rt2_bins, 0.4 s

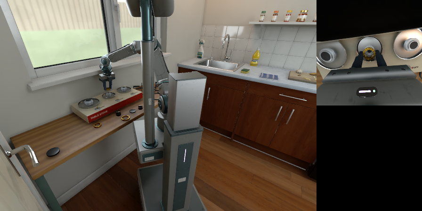R 487 367 144, 15 11 -98, 54 -84 -1, 37. Base. Camera -701 274 605, 85 -23 -48, -26 -97 0

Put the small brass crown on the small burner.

0 128 128 121 129 128 127 189 128 128 128
